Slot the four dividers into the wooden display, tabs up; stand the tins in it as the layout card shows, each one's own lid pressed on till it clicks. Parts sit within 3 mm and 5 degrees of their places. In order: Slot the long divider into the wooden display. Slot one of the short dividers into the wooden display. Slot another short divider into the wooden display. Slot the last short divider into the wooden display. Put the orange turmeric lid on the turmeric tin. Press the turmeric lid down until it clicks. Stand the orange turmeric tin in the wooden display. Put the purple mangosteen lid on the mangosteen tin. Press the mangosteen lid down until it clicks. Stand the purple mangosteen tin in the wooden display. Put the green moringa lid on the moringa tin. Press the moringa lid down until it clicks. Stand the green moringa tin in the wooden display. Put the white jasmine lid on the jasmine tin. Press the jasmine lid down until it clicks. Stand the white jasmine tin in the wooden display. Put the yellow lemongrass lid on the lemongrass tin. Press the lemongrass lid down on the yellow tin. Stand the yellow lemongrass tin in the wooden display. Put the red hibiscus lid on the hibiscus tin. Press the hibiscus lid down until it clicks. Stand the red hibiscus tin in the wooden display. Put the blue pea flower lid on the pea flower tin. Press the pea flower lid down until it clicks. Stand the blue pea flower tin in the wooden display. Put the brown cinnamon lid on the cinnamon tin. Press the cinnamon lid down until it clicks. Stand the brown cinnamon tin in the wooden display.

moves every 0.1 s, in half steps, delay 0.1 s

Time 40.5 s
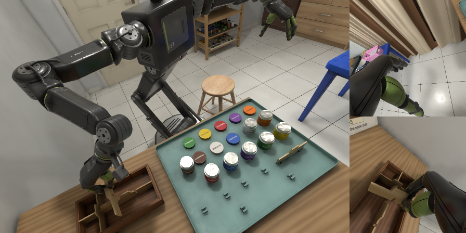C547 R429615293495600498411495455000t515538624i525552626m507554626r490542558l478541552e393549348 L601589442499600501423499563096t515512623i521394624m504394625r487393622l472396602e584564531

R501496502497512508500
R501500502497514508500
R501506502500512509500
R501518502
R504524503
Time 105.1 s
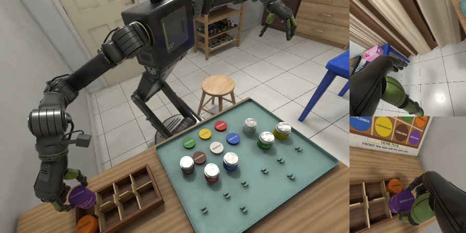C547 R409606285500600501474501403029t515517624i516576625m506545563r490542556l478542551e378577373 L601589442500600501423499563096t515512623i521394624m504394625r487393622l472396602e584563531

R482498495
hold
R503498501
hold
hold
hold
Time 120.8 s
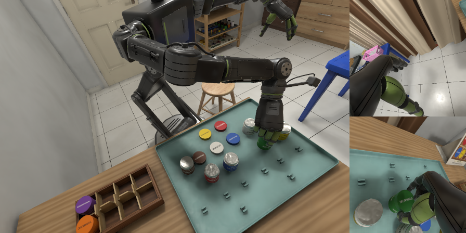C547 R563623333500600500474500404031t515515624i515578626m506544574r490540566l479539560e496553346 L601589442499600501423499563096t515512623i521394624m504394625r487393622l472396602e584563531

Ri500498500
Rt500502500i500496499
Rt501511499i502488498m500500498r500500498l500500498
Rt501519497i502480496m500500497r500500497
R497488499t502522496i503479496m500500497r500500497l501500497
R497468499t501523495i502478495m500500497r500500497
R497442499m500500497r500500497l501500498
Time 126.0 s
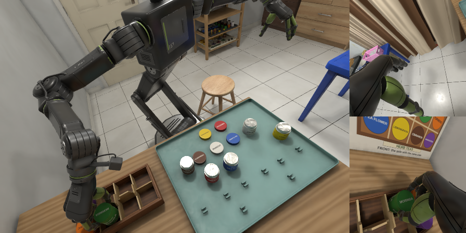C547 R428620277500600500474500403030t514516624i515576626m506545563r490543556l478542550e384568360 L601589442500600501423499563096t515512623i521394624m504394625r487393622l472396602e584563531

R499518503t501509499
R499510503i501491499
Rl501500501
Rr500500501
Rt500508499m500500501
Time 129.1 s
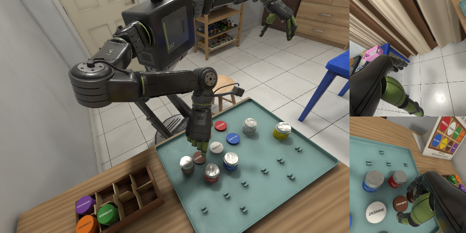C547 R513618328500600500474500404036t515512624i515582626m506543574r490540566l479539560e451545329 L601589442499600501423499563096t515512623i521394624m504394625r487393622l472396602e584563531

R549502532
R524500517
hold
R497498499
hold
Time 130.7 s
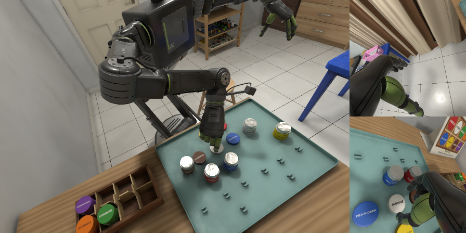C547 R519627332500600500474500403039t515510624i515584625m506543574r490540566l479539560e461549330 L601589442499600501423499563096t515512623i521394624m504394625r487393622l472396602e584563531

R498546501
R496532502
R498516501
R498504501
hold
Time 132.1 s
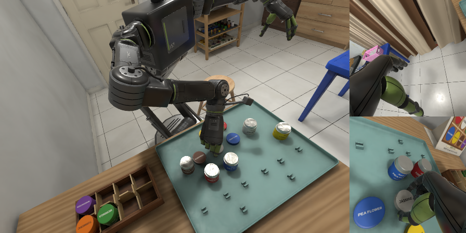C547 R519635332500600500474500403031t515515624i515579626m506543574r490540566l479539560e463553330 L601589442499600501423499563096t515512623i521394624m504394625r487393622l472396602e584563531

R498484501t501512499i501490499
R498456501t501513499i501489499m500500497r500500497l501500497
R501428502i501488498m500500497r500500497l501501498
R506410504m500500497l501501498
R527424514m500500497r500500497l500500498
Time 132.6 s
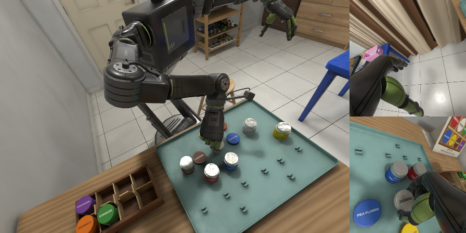C547 R519624332500600500474500403029t515517624i515578625m506544569r490540561l479540556e460547330 L601589442499600501423499563096t515512623i521394624m504394625r487393622l472396602e584563531

R559460529500500500500e562476517
R583488542m500500497r500501497l500500498
R591502545
R589506546m500500497r500501498l500501498
R586506545
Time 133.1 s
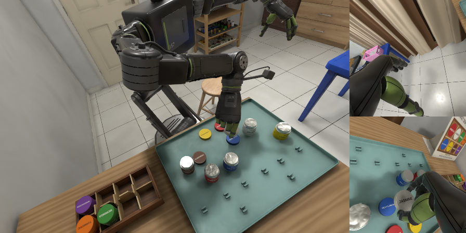C547 R538617342500600500474500404029t515516624i515577625m506544565r490541558l479540553e481545337 L601590442499600501423499563096t515512623i521394624m504394625r487393622l472396602e584563531

R576504541
R558504532m500501499r499501499l500501499
R536502518
R514500506
Rm500501499r500502499
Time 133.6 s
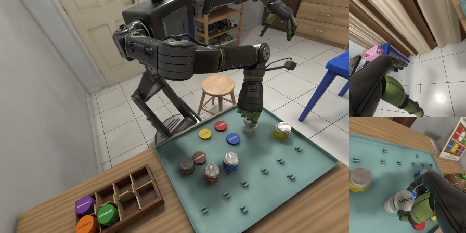C547 R554619350500600500474500404030t515516624i515577625m506544563r490542556l478542551e494548345 L601589442499600501423499563096t515512623i521394624m504394625r487393622l472396602e584563531

hold
hold
R497504499
R497510499
R495512498
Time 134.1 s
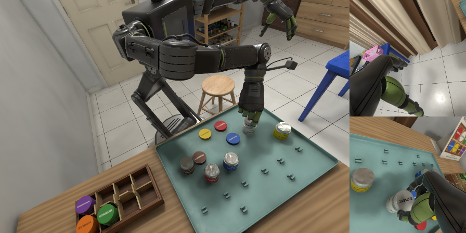C547 R554619350500600500474500404030t515516624i515577625m506545562r490543556l478542551e494548345 L601589442499600501423499563096t515512623i521394624m504394625r487393622l472396602e584563531

R494512496
R495510498
R496510500
R498506501
hold
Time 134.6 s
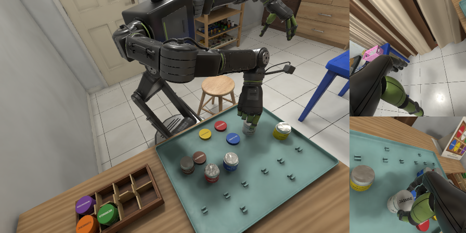C547 R554623350500600500474500403030t515516624i515577625m506545562r490543556l478542551e494550345 L601589442499600501423499563096t515512623i521394624m504394625r487393622l472396602e584563531

hold
hold
Rt500506499i501494499
Rt499500500i500499500
Rt500498500i500502500
Rt500496500i500504500
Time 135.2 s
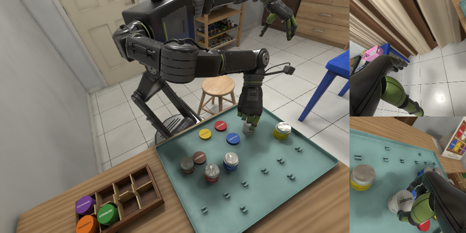C547 R554623350500600500474500403032t515515624i515579625m506545562r490543556l478542551e494550345 L601589442499600501423499563096t515512623i521394624m504394625r487393622l472396602e584563531

Rt500496500i500504500
Rt500496500m500500501
Rm500499505r500499502l500499501
Rt500499500m500499506r500498506l501498505
R498494501m500500506r500498504l500499504
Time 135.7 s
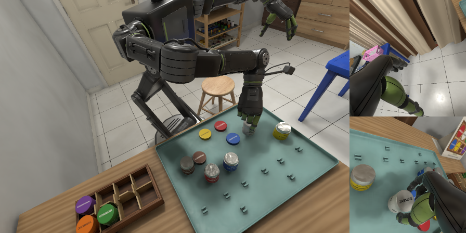C547 R554623350500600500474500403038t515510624i515582625m506544567r490542558l478540553e494550345 L601589442499600501423499563096t515512623i521394624m504394625r487393622l472396602e584563531

R501486502m500500506r500499506l500500504
R502480504m500499505r500499505l501499504
R501478506m500499504r500499505
R503480521r500500502l501499503
R509488542r500500501
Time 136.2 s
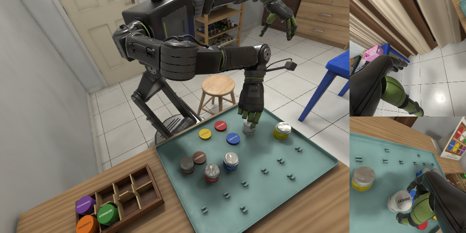C547 R555619352500600500474500403038t515510624i515582625m506543574r490540565l479539559e495548346 L601589442499600501423499563096t515512623i521394624m504394625r487393622l472396602e584563531

R510498544
R505508529
R501516511
R497524504
R496526500
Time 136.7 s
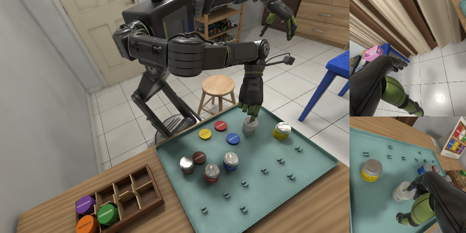C547 R557620359500600499474499404038t515510624i514583625m506543574r490540566l479539560e499549349 L601589442499600501423499563096t515512623i521394624m504394625r487393622l472396602e584563531

R496524500
R496514500i501499501
R496496500i502499501
R492486484
R486486458
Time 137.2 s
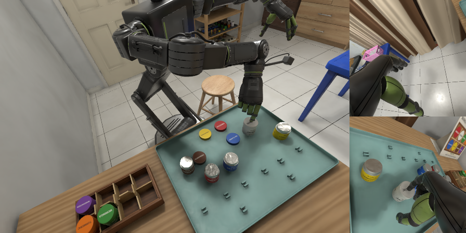C547 R557620358500600499474499403038t515510624i516583625m506543574r490540566l479539560e499549349 L601590442499600501423499563096t515512623i521394624m504394625r487393622l472396602e584563531

R482494453
R484504468i499500500
R492514484
R497522495
R499520498
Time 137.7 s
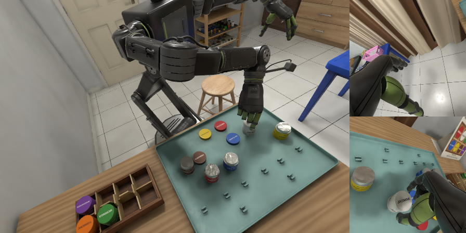C547 R554622350500600500474500404038t515510624i515583625m506543574r490540566l479539560e495549345 L601589442499600501423499563096t515512623i521394624m504394625r487393622l472396602e584563531

R498510501
hold
hold
R497498499
Rt500504500i500495500
hold
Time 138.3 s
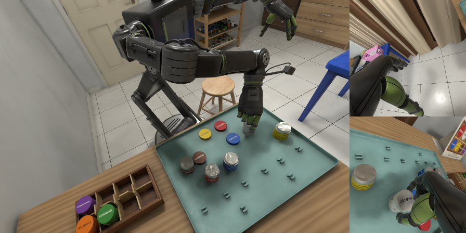C547 R554623350500600500474500403037t515511624i515582626m506543574r490540566l479539560e495550345 L601589442499600501423499563096t515512623i521394624m504394625r487393622l472396602e584563531

Rt500504500i500495500
Rt500504500i500495500
Rt500504500i500499500
Ri501495499
Rt501512498i501487498m500500497r500500498l500500498
Rt501520497i502479496r500500497
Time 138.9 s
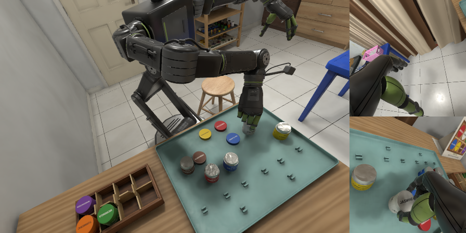C547 R554623350500600500474500403030t515515625i515576625m506543573r490540565l479539559e495550345 L601589442499600501423499563096t515512623i521394624m504394625r487393622l472396602e584563531

R497486499t502521496i502479496m500500497l501500497
R497466499t502523496i503477495m500500497r500500497l501501497
R497442499t502523495m500500497r500500497
R498420501m500500497r500500497l500500498
R482416491i502478495m500500497r500500497l500500498
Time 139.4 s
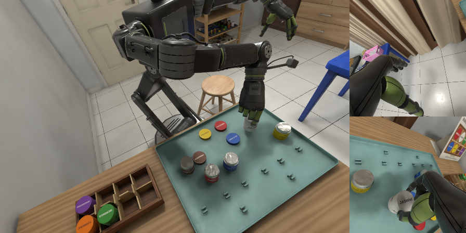C547 R554613350500600500474500403029t515516624i515575625m506544568r490540561l479540555e493544345 L601589442499600501423499563096t515512623i521394624m504394625r487393622l472396602e584563531

R452432474e454438482
R427460460m500500497r500501497l500501498e431446471
R412482452
R403498447
R405500446t501522496m500501498r500501499l500501499
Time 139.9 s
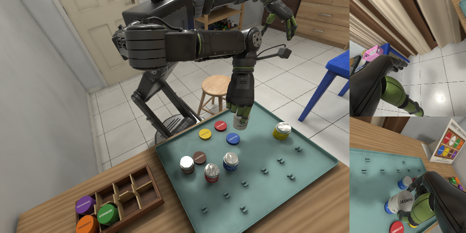C547 R536603340500600500474500403029t515516624i515576625m506544564r490541557l479540552e474535336 L601589442499600501423499563096t515512623i521394624m504394625r487393622l472396602e584563531

R406500448
R406500448
R403502447r499501499l500501499
R406500448
R406500448
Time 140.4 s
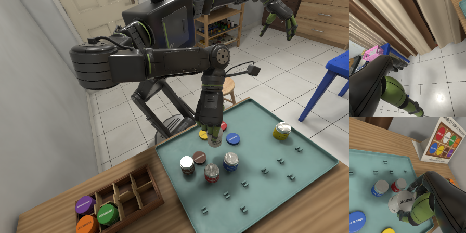C547 R514604326500600500474500403029t515516624i515575625m506545563r490542556l478542551e452536331 L601589442499600501423499563096t515512623i521394624m504394625r487393622l472396602e584563531

R406500448
R406502448
R406500448
R407500450
R408500449
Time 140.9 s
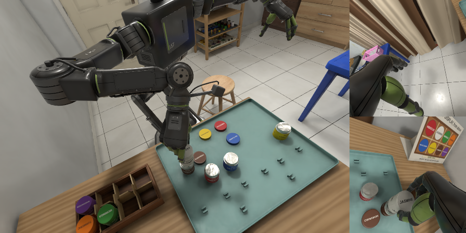C547 R486605310500600501474501404029t515516624i515575625m506545563r490542556l478542551e416547334 L601589442499600501423499563096t515512623i521394624m504394625r487393622l472396602e584563531

R408500447
R408498447497500499500
R406500448
R407500450
R408500449e449542547
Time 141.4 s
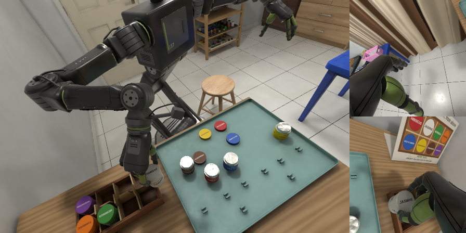C547 R461605296500600500474500403029t515516624i515575625m506545563r490542556l478542551e395559347 L601589442499600501423499563096t515512623i521394624m504394625r487393622l472396602e584563531

R407500450e457542545
R418500455e467534538
R436498464e476524529
R460498477
R484496490
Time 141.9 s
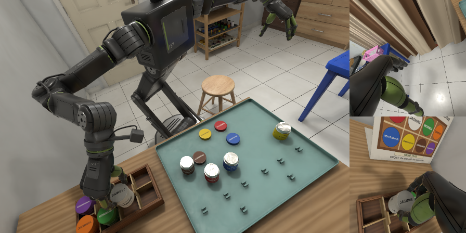C547 R442606285500600500474501403029t515516624i515575625m506545563r490542556l478542551e387567355 L601589442500600501423499563096t515512623i521394624m504394625r487393622l472396602e584563531

hold
hold
Rt500522496r500501500
hold
hold
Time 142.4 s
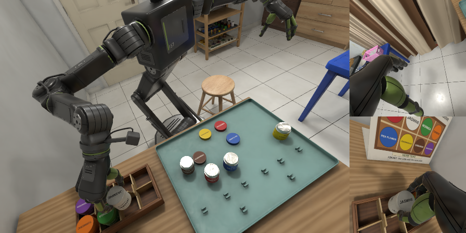C547 R442606284500600500474500404029t515516624i515575625m506545563r490543556l478542551e387567355 L601589442499600501423499563096t515512623i521394624m504394625r487393622l472396602e584563531

R502498504
hold
hold
hold
R502518499t501518497i503481496
R503542496t500515498i502484497
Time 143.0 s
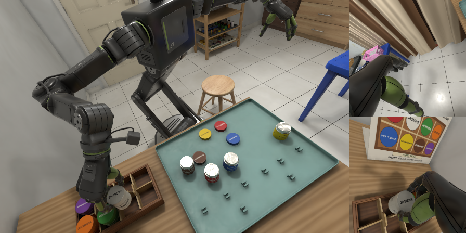C547 R442606284500600500474500404029t514516624i515575625m506545563r490543556l478542551e387567355 L601589442499600501423499563096t515512623i521394624m504394625r487393622l472396602e584563531

R501556497t501513498i502487498
R500558500t501512498i501488498
R499546503t501511499i501489499
R499532503t501510499i501490499
R501524502t501509499
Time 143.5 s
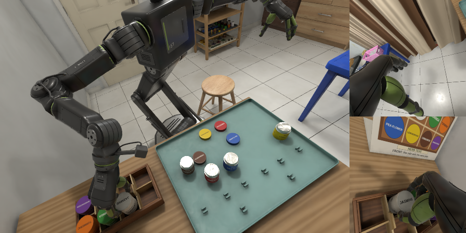C547 R442620284500600500474500404030t514515624i515576626m506545563r490543556l478542551e387565355 L601589442499600501423499563096t515512623i521394624m504394625r487393622l472396602e584563531

R501520502i501491498e504488494
R501510502e499488498
R499504503t501509499i500492499
Rm500500501l501499501
hold
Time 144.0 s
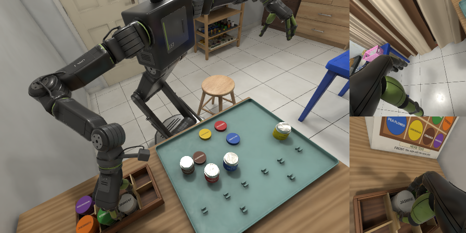C547 R442623284500600500474500403031t514515624i515576625m506545563r490543556l478542551e387564354 L601589442499600501423499563096t515512623i521394624m504394625r487393622l472396602e584563531

Rt501506499i501494499
R498500501t500502500i500498500m500500499l500501500
R498498501t500499500i500501500m500500499
Rt500497500i500503500
R499494503t500497500i500504500
R501468502
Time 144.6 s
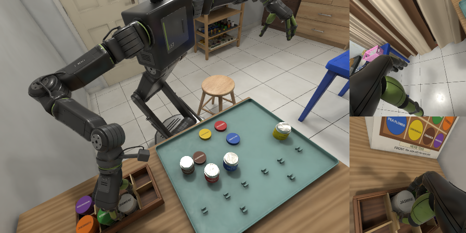C547 R442623284500600500474500403035t514512624i515579625m506545563r490543556l478542551e387564354 L601589442499600501423499563096t515512623i521394624m504394625r487393622l472396602e584563531

R505444506t500498500
R529446528t501500500i500501500m500499504r500499502l500499501
R555462553i500501500m500499506r500497504l501497503
R571482568m500500506r500499503l500498503
R574498571i500501500m500500506r500499506l501498505
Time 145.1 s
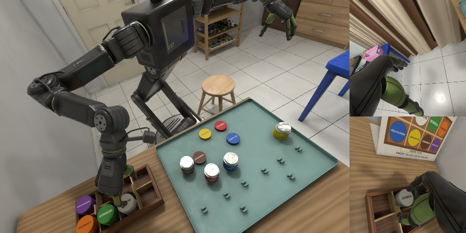C547 R452613293500600500474500404036t515511624i515581625m506544568r490541559l478540554e389562352 L601589442500600501423499563096t515512623i521394624m504394625r487393622l472396602e584563531

R578506573m500500505
R576508574m500500504r500499505l501500504
R576506574r500500502l500500502
R576506574r500500502l500500502
R575506572e582464449 Le500498500
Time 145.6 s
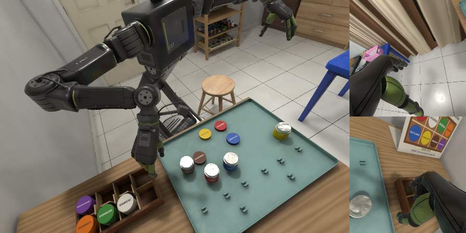C547 R470615311500600499474499404036t515511624i515582625m506544574r490540565l478539559e399557344 L601589442500600501423499563096t515512623i521394624m504394625r487393622l472396602e584563531

R575506572e594460450
R575504572
R574506575503500501500
R576504574
R575506572
